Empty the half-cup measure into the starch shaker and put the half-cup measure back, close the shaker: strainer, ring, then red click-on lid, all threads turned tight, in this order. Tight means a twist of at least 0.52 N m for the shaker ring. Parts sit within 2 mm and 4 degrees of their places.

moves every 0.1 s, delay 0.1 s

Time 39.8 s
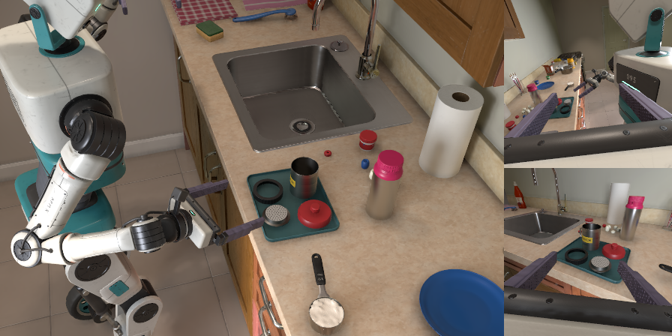C543 R496740479571530563563511423128e378746449 L434668583528519406404499471128e370716644

hold
B501500497
B503500488
B505500475
B508500462
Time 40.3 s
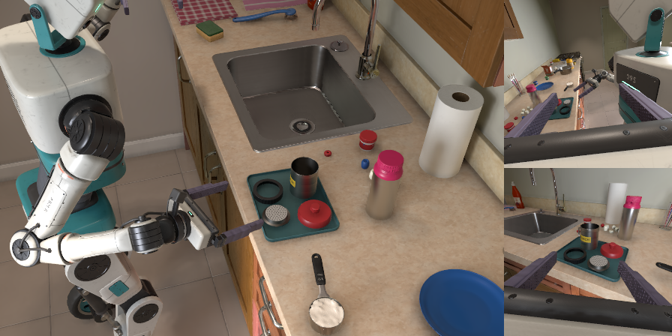C543 R495739475574530561560511421128e377746449 L437668581525519405403499475128e376716645

R500500499 L501500499 B511499452
B513499443
B515499435
R500500499 B516499429
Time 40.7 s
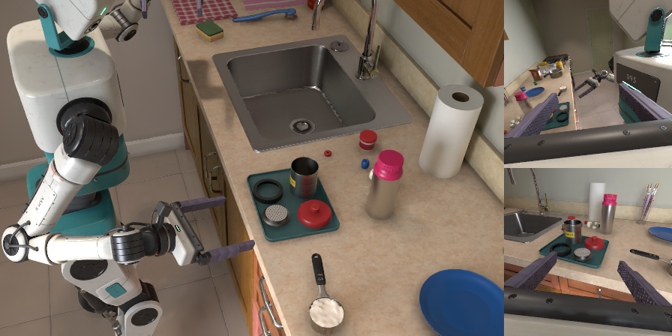C543 R491739458583530547546511412128e370746453 L452668573508519402400499491128e402716646

B517499425
B517499423
B517499423
B516499426
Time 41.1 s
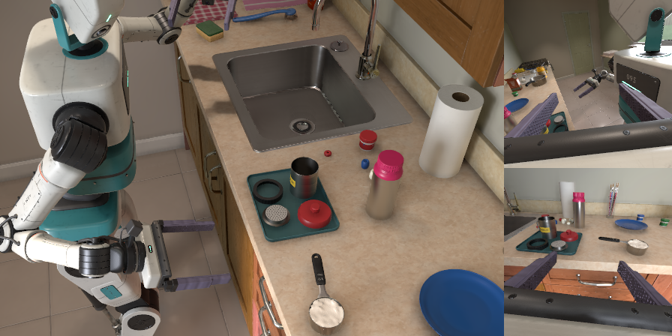C543 R481739437591530527525511404128e362746459 L469668557486519403401499514128e438716640

B515499431
L500500500 B514499438
B512499446
B510499455
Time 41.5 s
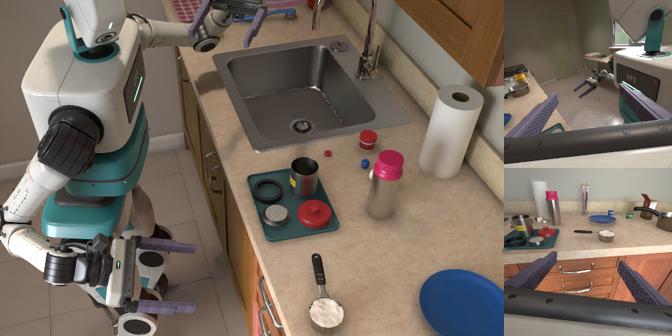C543 R469740421595530509506511401128e356746466 L481668541467519407406499533128e466716629

R500500501 B507500466
B505500478
hold
R501500500 L500500501
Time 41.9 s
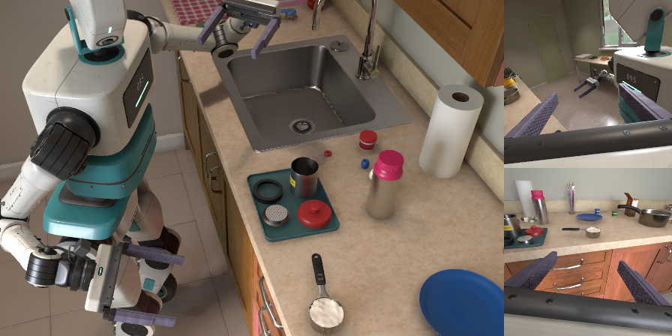C543 R464740416595530502499511401128e355746469 L484668535461519410408499540128e475716623

hold
hold
L500500500
hold
hold
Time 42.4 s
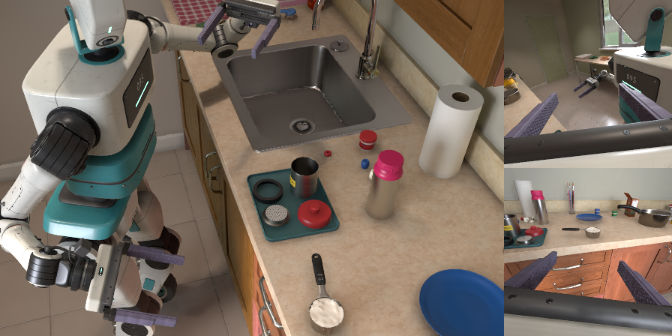C543 R464740416595530502499511401128e355746469 L484668535461519410408499540128e475716623

Le498496505
Le494489515
Le491482522
Le490479523
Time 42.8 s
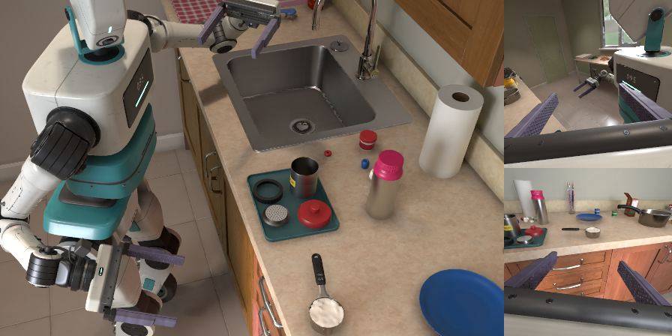C543 R464740416595530502499511401128e355746469 L484668535461519410408499540128e473712629

Le490479521
L500500500e490479519
Le494486511
hold
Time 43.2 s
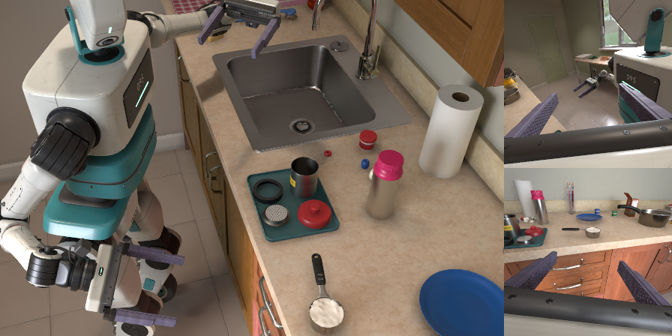C543 R464740416595530502499511401128e355746469 L484668535461519410408499539128e469704636

hold
R507499502503499503472 L504505498501499500472
R516497504506497505500 L508511496502497500500
R525495507509495508500 L513517494502496500500
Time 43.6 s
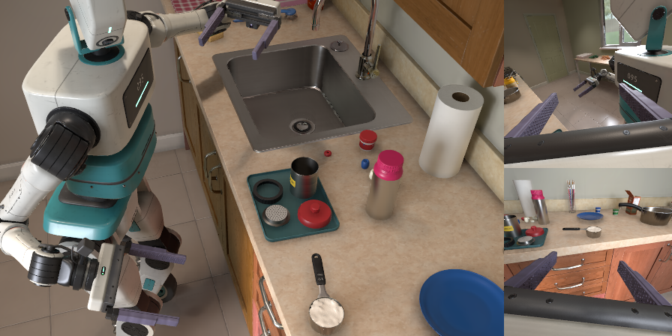C543 R468739417594533506501515401116e355747462 L486671535463520409407498538128e469704636

R530493509511495511500 L516522493503495500500
R533492510512495513500 L519527492504493500500
R534492510513495513500 L521530492504492500500
R534491510513495513500 L522531492504492500500
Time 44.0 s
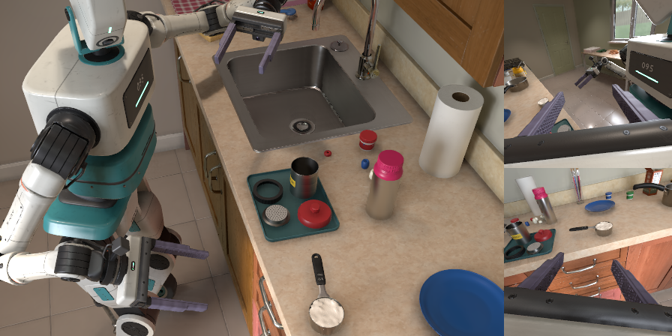C543 R482736421586547520504533406100e366746430 L494682531471524407404497529100e467707637

R535490511512495513500 L522531492504492500500
R536490511512496513500 L522531492504492500500
R537491511513496513500 L521531493504491500500
R538491511513497513500 L521531493504491499500
